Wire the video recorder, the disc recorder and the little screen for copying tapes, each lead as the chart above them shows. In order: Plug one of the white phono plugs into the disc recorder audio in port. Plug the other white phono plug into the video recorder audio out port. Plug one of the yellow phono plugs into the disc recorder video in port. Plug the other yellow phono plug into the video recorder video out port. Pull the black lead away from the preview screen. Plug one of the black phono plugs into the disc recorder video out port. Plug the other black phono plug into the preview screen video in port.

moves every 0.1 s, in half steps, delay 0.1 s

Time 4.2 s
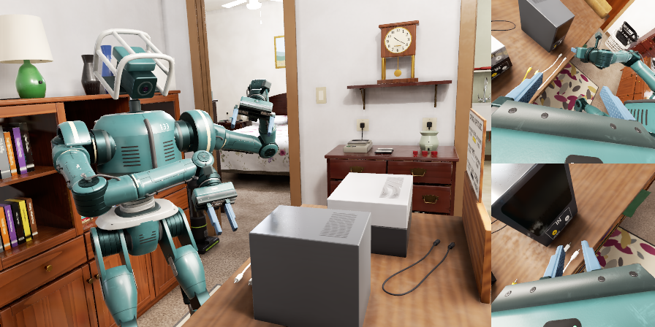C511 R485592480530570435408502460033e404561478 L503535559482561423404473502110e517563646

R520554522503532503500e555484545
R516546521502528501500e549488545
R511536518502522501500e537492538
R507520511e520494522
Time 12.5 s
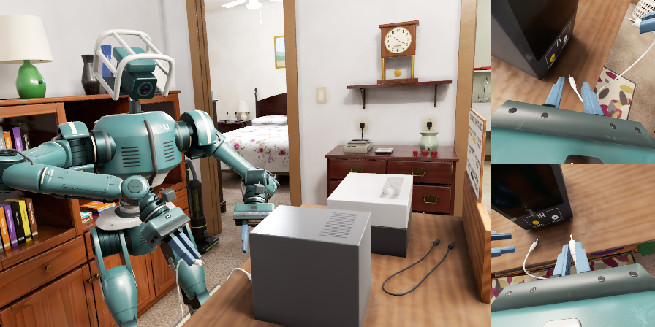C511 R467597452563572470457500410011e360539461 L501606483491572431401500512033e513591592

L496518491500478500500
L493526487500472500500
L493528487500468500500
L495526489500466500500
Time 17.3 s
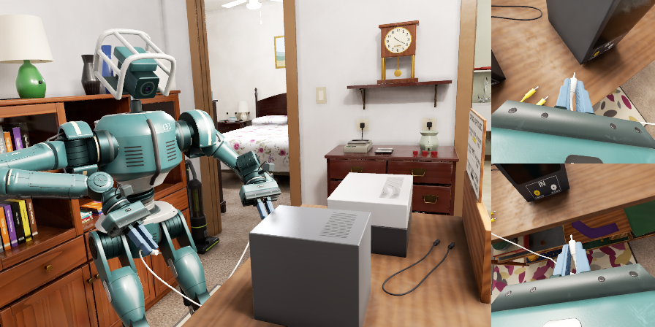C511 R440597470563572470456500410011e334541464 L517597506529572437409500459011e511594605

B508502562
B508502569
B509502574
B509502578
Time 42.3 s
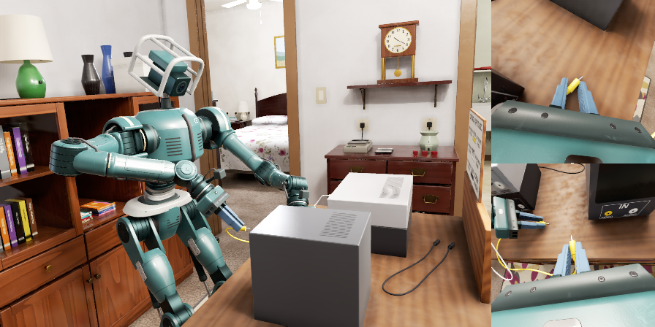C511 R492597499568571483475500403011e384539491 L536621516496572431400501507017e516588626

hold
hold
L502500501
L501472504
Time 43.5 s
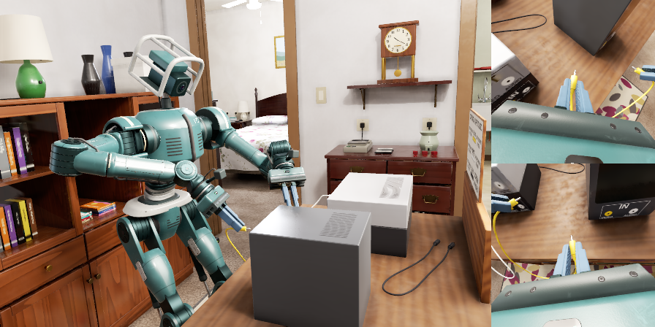C511 R492597499568571483475500403011e384539491 L533589523511572431401501484011e522582628

L550412516500486500500
L534428510500488500500
L516448504500490500500
L504474499
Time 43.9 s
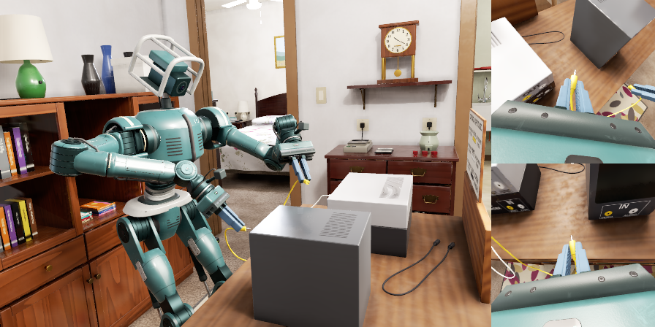C511 R492597499568571483475500403011e384539491 L543570526518572433403500474011e527572626

L502490499
hold
hold
hold
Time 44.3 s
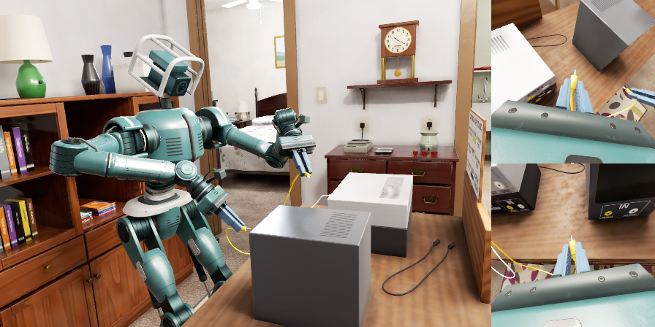C511 R492597499568571483475500403011e384539491 L543566526520572433404500472011e527570625

hold
B500500501
B500498509
B501496522
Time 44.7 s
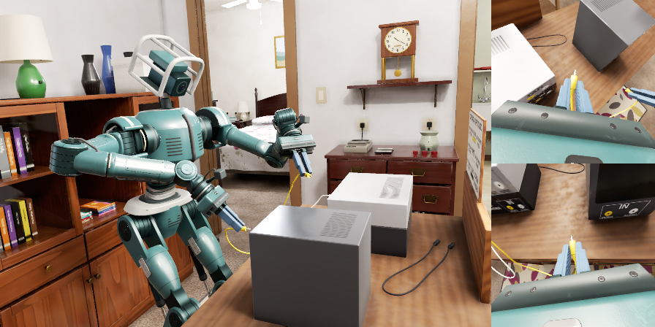C511 R492597499568571483476500403011e384539491 L543566526520572433404501472011e527570625

B501493537
B501491550
B501489561
B502488569
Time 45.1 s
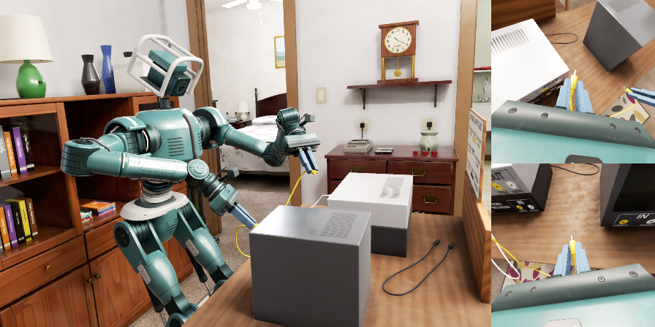C511 R503597505569571490485500401011e396539486 L551566537526572436407501463011e525570634

B503487573
B503487574
B502488571
B502489565
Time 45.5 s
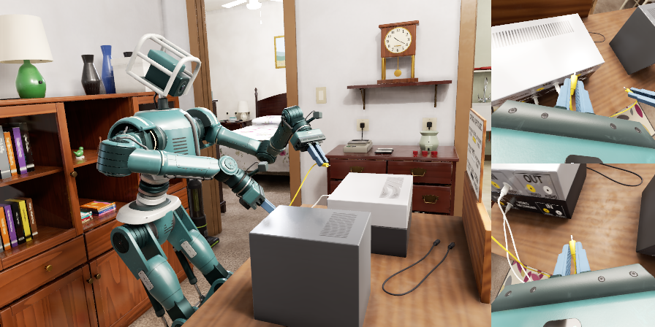C511 R523597521570572505507500400011e423538480 L563566562539572443417500444011e518570651

B501490556
B501492544
B501494531
B501497516
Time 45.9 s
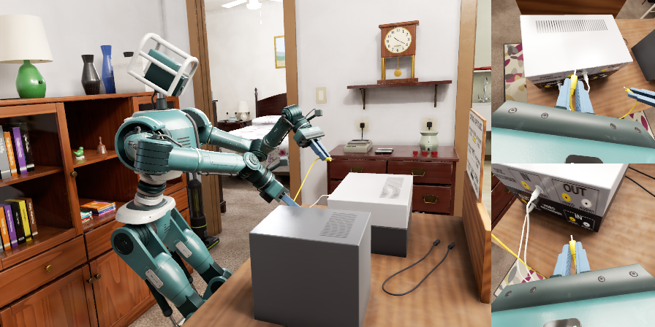C511 R536597536568572516523500403011e444538479 L569566584548572450428500431011e509570664

hold
hold
hold
hold
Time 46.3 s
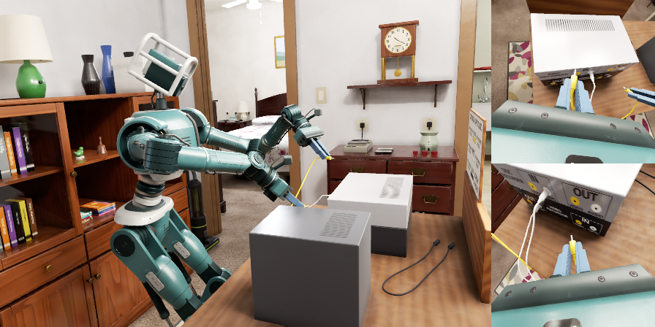C511 R538597539568571518526500403011e448539479 L569566588550572452430501429011e507570666

hold
L500526506500494500500
L499556513500490500500
L500578516500486500500
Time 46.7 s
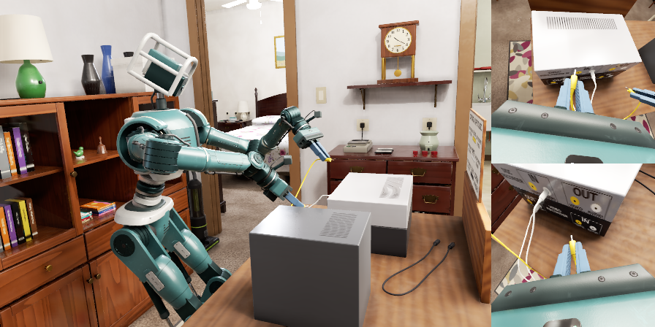C511 R538597539568571518526500403011e448539479 L569570589551572453432501427011e507571666

L501586518498484501500
L499592519498482501500
L499592521500482500500
L499592521500482500500
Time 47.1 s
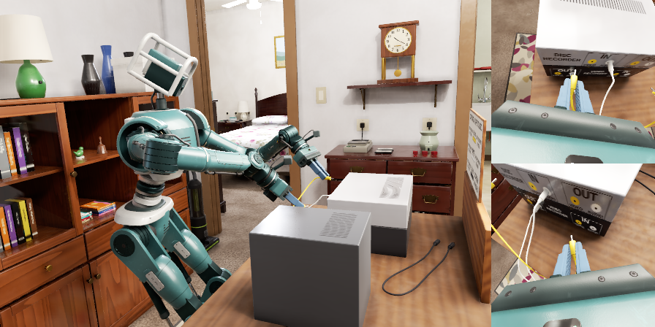C511 R538597539568571518526500404011e448539479 L570589593556572459442500419011e501581671

L499592521500482500500
L499588519500482500500
L500580516500484500500
L500566515500488500500
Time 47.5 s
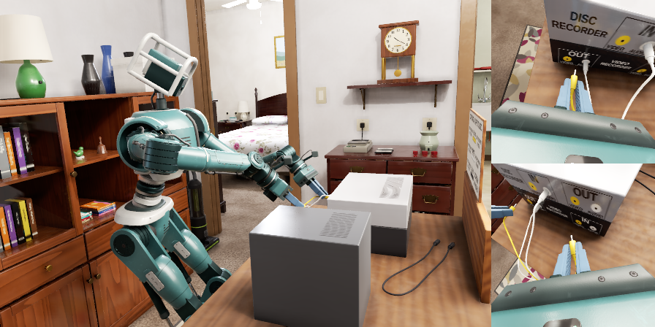C511 R538597539568571518526500403011e448539479 L570608597561572468453500412011e495590673

L499550511500490500500
L500528506
hold
hold
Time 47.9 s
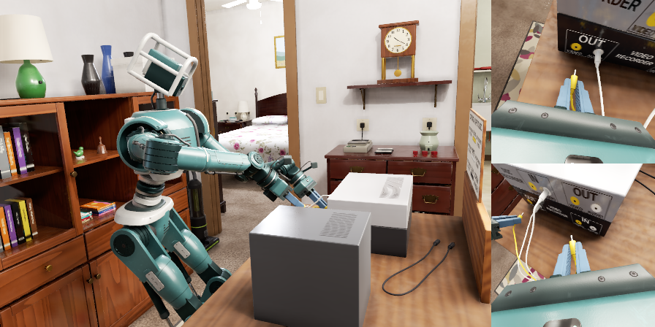C511 R538597539568571518526500403011e448539479 L570617599563572471458500409011e491594674

hold
hold
hold
hold
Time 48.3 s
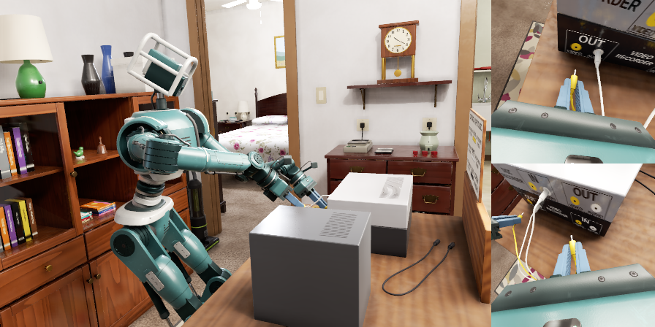C511 R538597539568571518526500403011e448539479 L570617599563572471458500409011e491594674

hold
L525498493501500502500e520480489
L548496487502500506500e537462476
L550494487502500506500
L539496490501500504500
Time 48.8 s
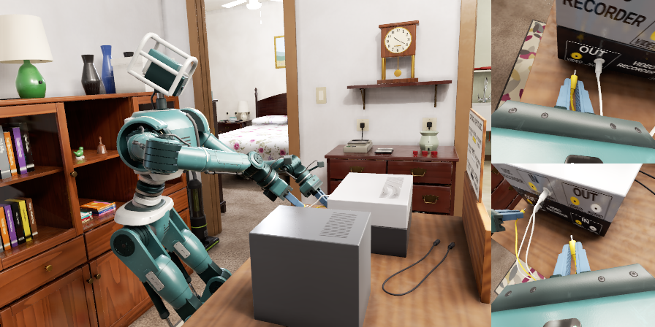C511 R538597539568571518526500403011e448538479 L576616597561574472458500409011e495590671

L529498492
L523498492
L518500491
L514500492e510486491
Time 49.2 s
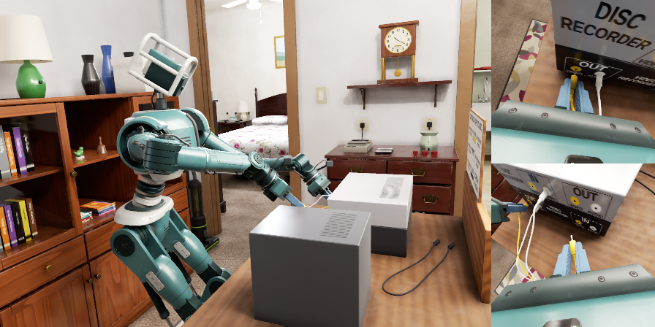C511 R538597539568571518526500403011e448538479 L582616595560575472458499409011e498586666

L510500497
L506500498
hold
hold
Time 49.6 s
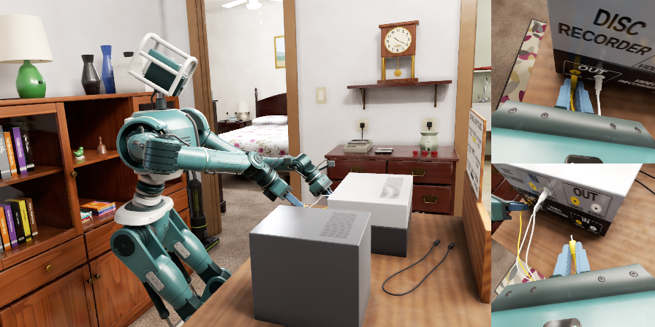C511 R538597539568571518526500403011e448538479 L583616595560575472458499409011e500584665

hold
L507500496
L513498493
L516498492
L520498491
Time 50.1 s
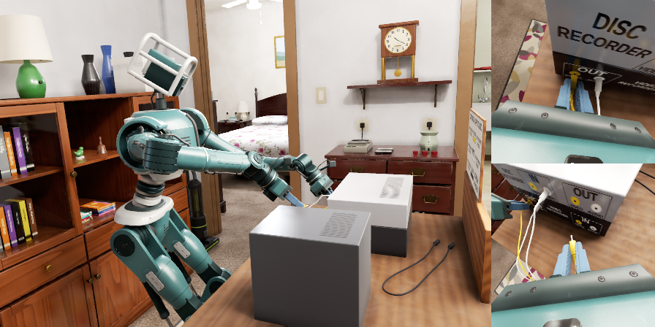C511 R538597539568571518526500403011e448538479 L584616594560575472459499409011e500584664

L520500491
L515498494499500496500e507488496
Le508488498
hold
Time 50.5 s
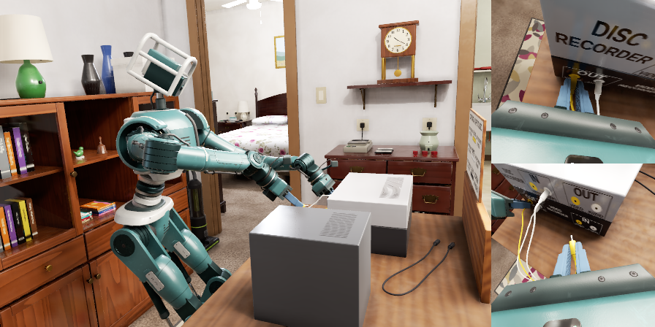C511 R538597539568571518526500404011e448538479 L585616594559576473459500409011e501582662

L511498495
L505498497e503496510
L502498499
L498498501
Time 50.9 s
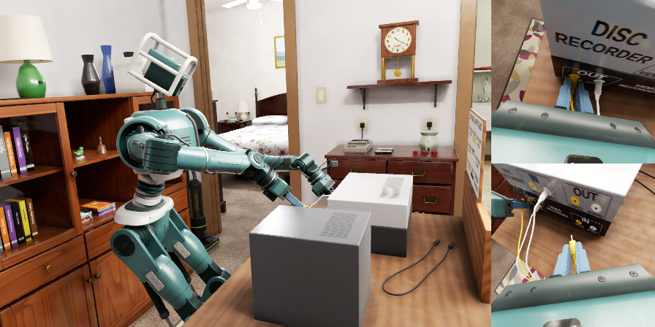C511 R538597539568571518526500403011e448538479 L585616594560576473459500409011e502581664

hold
hold
hold
L498498501500500500522
hold
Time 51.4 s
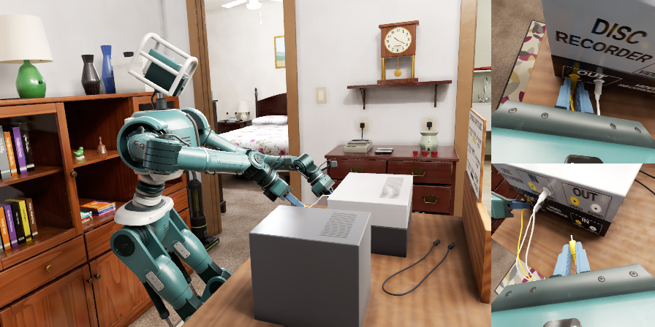C511 R538597539568571518526500403011e448538479 L585616594560575472459500409011e502581665

hold
L498502501
hold
hold
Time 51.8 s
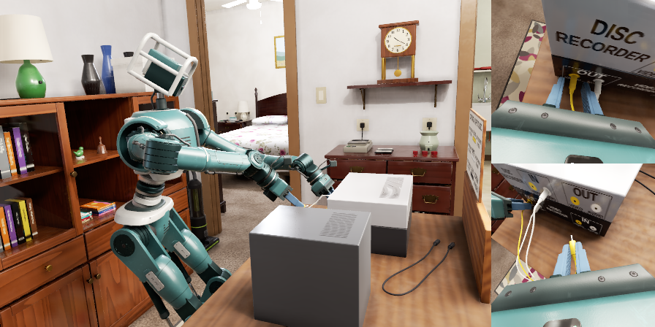C511 R538597539568571518526500403011e448538479 L585616594561575472459500409033e502581665

L491486504
L476460511
R500492515500506500500 L460438519
R501482541500514500500 L441430528
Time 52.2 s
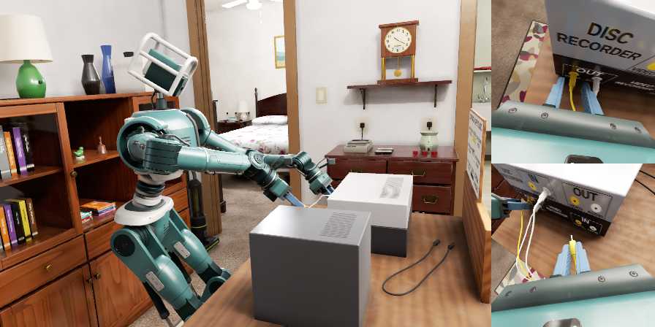C511 R538597539568571518526500404011e448539479 L582612595561575472459500409033e502581667

R499478568500524500500 L434430538498502501500
R498482587500530500500e584494552 L434430547498508501500
R496492596500532500500 L440428553501514502500
R494502601500532500500 L444428556501518502500
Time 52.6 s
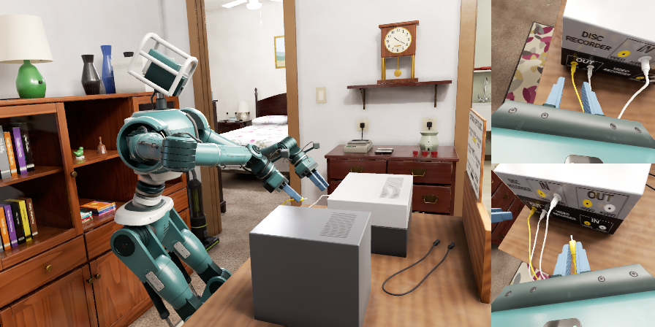C511 R538593552569572508511500401011e460538486 L569597602560574470456499410033e500580680

R493514599501532502500 L447426559500518500500
R496522596501532502500e589516609 L450426561500520500500
R514522585500532500500 L450426563500520500500
R543516569500534500500 L452426562500520500500
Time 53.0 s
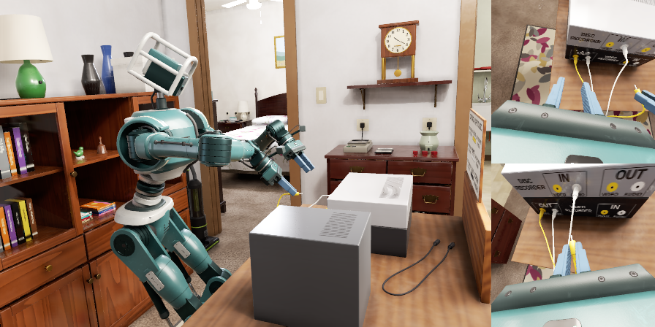C511 R537595573569572491487500401011e480541506 L558581615556574462445499417033e497574696

R568506544500532500500 L450424563500522500500
R583496515500526500500 L450424563500522500500
R581488495502520499500 L450426561500520500500
R569488486502514499500 L452426560500520500500
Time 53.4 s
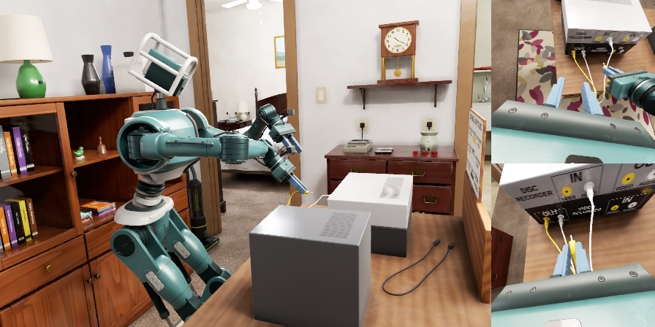C511 R550597583565572475465499406011e490544527 L547565628550573454433500426033e492567709

R546492488 L452426562498522501500
R521496492500502500500 L450424563498522501500
L450424561499520498500
L453428558499520498500
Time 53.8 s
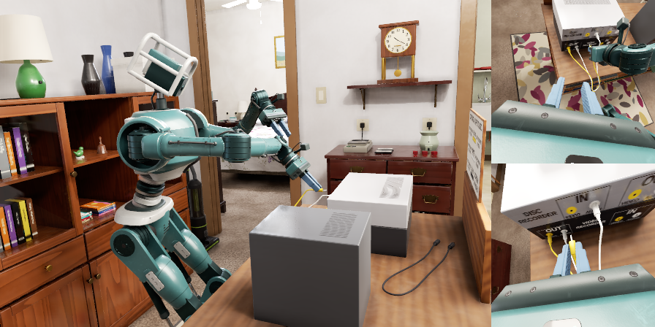C511 R560595581563572471458500409011e491544531 L536550641543573446422499437033e485559720

L460436552500518500500
L468448544498514501500
L479466528498510501500
L489484513
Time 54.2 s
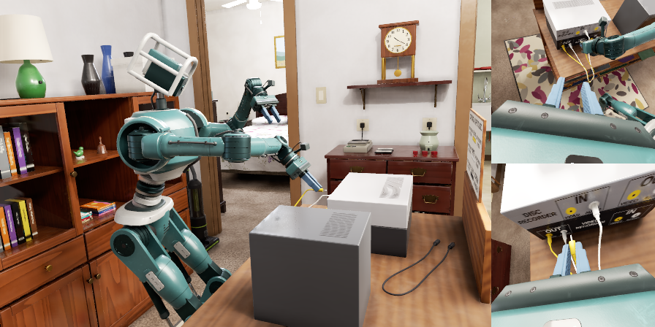C511 R560595581563572471458500409011e491544531 L527536652537572441415500448033e479553726

hold
hold
hold
R520500489
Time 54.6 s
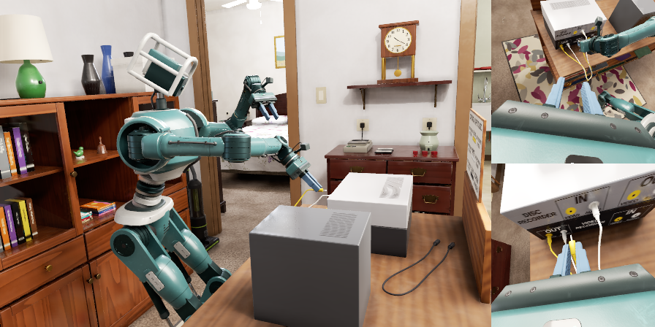C511 R560595581563572471458500409011e491544531 L526534654535572440414500449033e478552727

R537502476
R540502471500498500500
R535500474
R528500482
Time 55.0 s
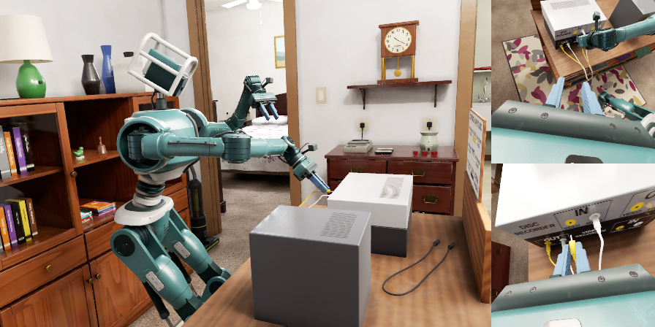C511 R567596576563572471459500409011e491544530 L526534654535572440414500449033e478552727

R522500488
R518500491
R517498493
R515500494
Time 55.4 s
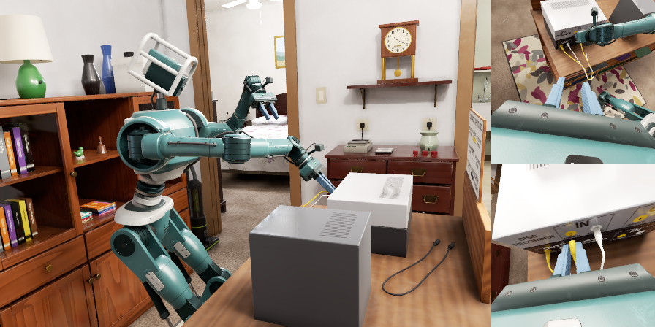C511 R572596573563572471459500409011e491545530 L526534654535572440414500449033e478552727

R513500494
hold
hold
hold
R512498497
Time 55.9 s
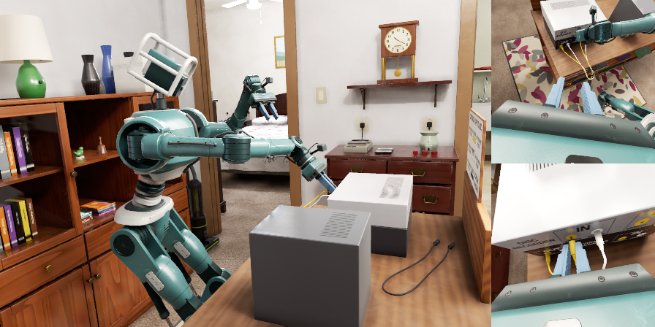C511 R573596572562573471458499409011e491545531 L526534654535572440414500449033e478552727

R517498493
R519498493
R521498492
R523498492
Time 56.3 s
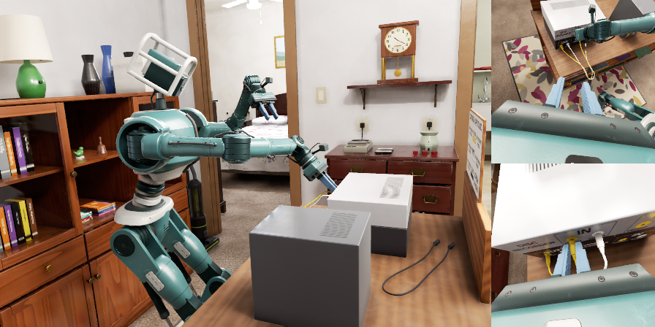C511 R574596572562573471458499409011e491545532 L525534654535571440414500449033e478552727

R519498493
R517498493
hold
R512498497
R506498498
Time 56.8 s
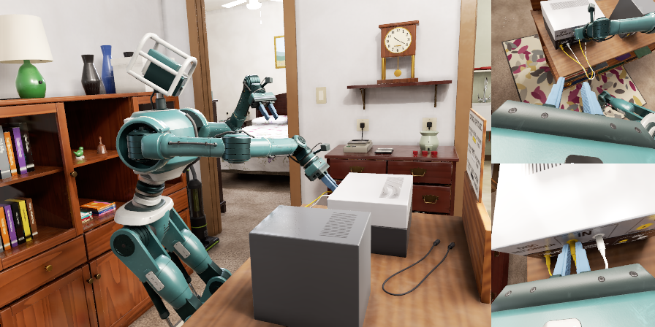C511 R575596571561573471458499409011e491545533 L525534654535571440414500449033e478552727

R502498499
R501498502
R499498502
hold
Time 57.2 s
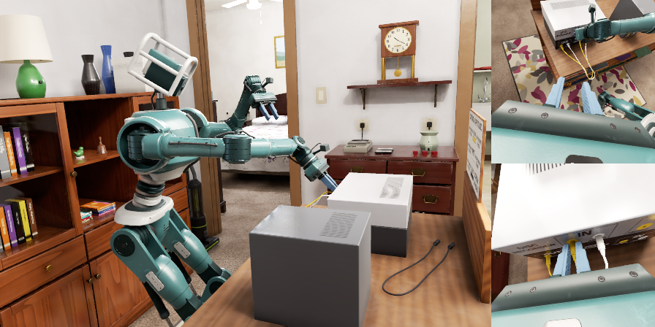C511 R575596571562573471459500409011e491545532 L526534654535572440414500449033e478552727

hold
hold
R499498502500500500522
hold
hold
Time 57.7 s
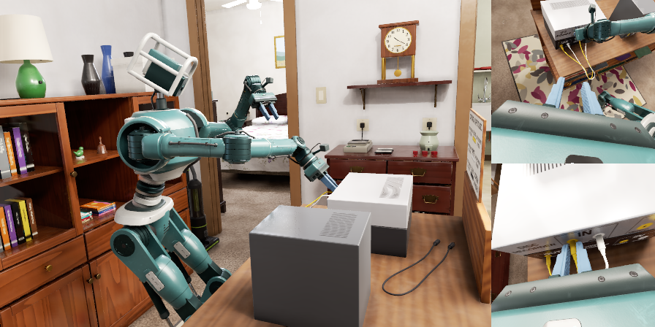C511 R575596572563572471459500409018e491545532 L526534654535572440414500449033e478552727

hold
hold
hold
R492488502
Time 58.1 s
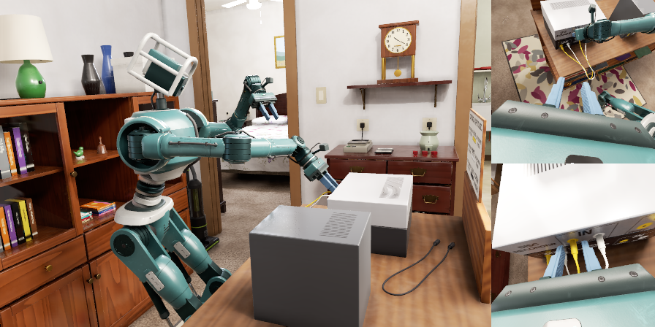C511 R575596572563572471459500409033e491545532 L526534654535572440414500449033e478552727

R478464510e499472490
R460444519
R441436526
R429436529500500500500
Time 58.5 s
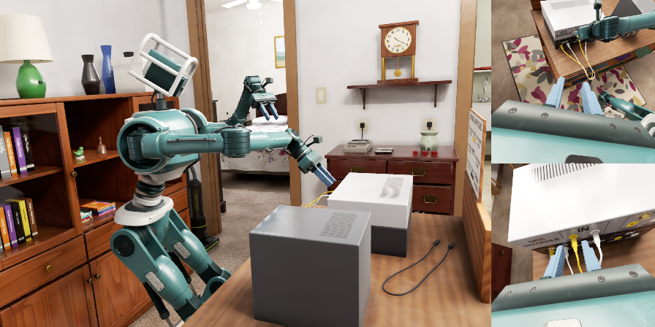C511 R569587575563572471459500409033e491540530 L526534654535572440414500449033e478552727

R426436526
R425436522
R428436519
R438444514
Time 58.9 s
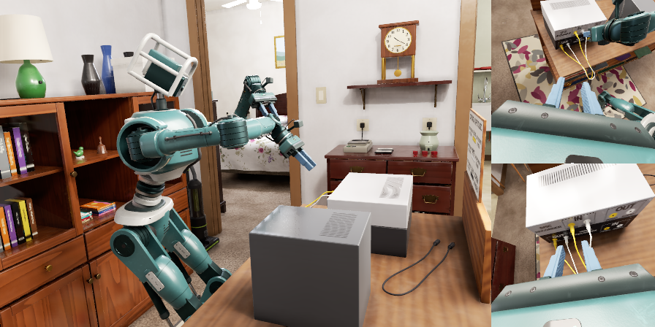C511 R553573580564572471459500409033e490533527 L526534654535572440414500449033e478552727

R449456509
R467470507
hold
hold
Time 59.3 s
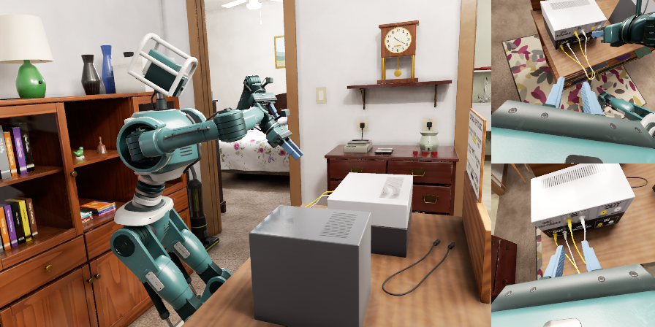C511 R544565582563572471459500409033e488527526 L526534654535572440414500449033e478552727

R500502500
hold
R500494500e500492500 L500494500e505498497
R500482500e500478500 L500482500e505484497
R500466500e500464500 L500466500e503468497
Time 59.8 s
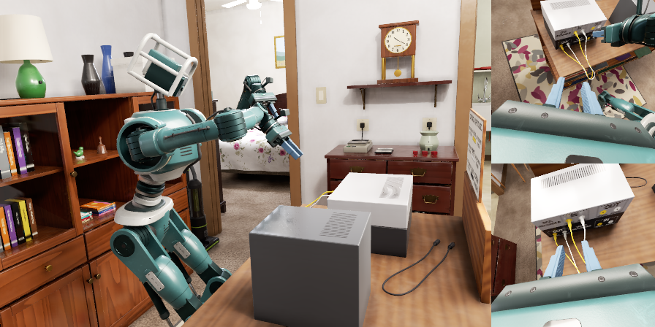C511 R544564582563572471459500409033e488527526 L526534654535572440414500449033e479552726

R498454501e500456500 L500454500e503456497
R500450500e500454500 L500450500e505452497
R500456500e500458500 L500456500e502456499
R500468500e500464500 L500468500e495462503
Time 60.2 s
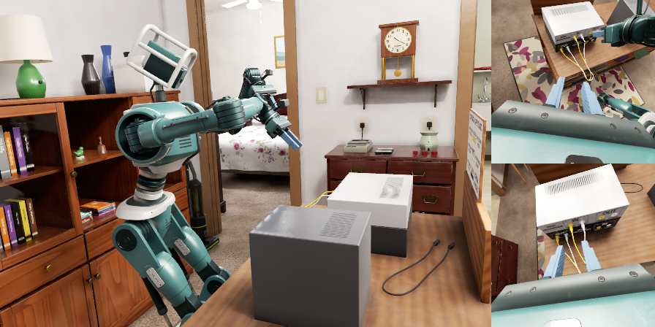C511 R544555582563572471459500409033e488518526 L526525654535572440414500449033e480544726

Re502480499 Le493478504
R500498500
hold
hold
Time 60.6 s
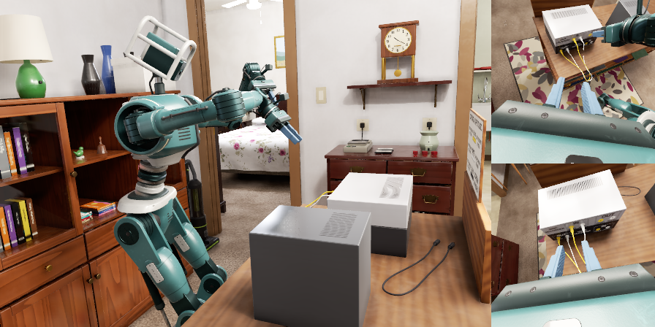C511 R544551582563572471459500409033e488513526 L526521654535572440414500449033e479539726

hold
hold
B501498497
B503495493
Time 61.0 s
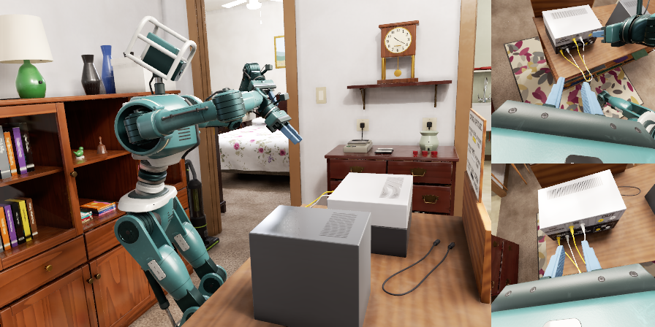C511 R544551582563572471459500409033e488513526 L526521654535572440414500449033e479539726

B504491487
B506487482
B508483477
B510480472
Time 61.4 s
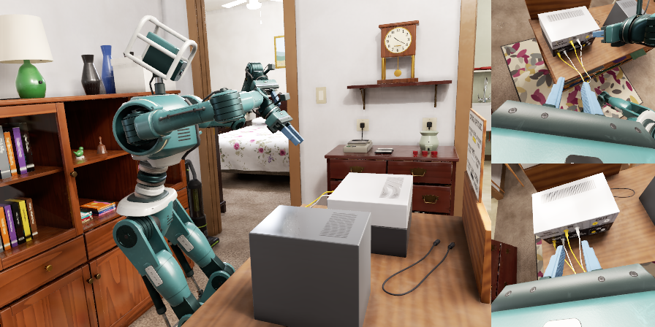C511 R544551574562572469455500411033e486513519 L528521646533571438412500452033e484539720

B511477467
B512474463
B513471460
B514468456
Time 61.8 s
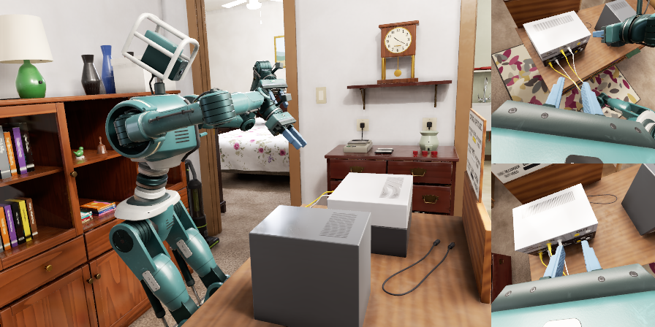C511 R543551551559572463447500415033e480513503 L534521625527572436408500461033e497539703

B516466452
B516464450
B517462448
B517461446
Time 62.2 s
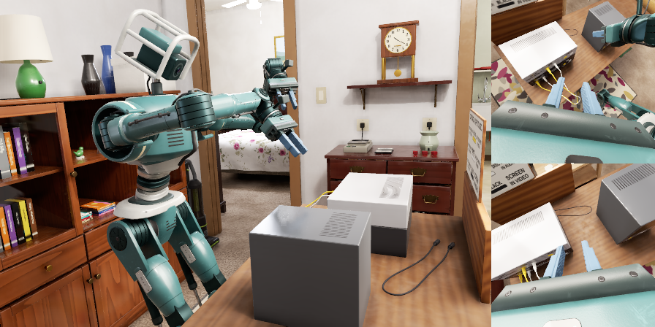C511 R537551518553572455436500423033e469513479 L539521592518572432403500474033e513539675

B518461445
B518460444
B518460444
B517460445
